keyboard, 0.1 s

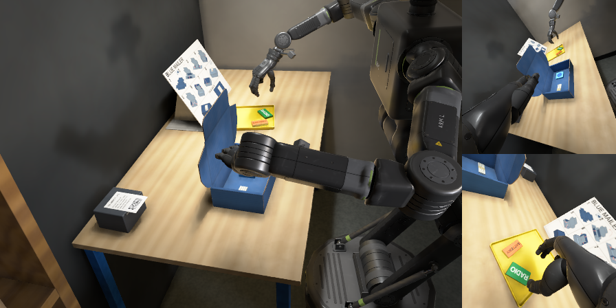R 80 728 1512, 0 100 0, -91 0 -42, 55, tips 15 12 124, 23 82 125, 6 82 125, -10 40 66, -21 40 59. L -9 577 712, -4 98 17, 25 18 -95, 30, tips 55 -104 74, 27 -143 97, 4 -154 102, -18 -145 97, -40 -123 86. Base. Camera 1649, -5 57 82, 100 9 0

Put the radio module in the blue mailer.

R> f21 x3 thumb 0 3 0 middle 0 -1 0
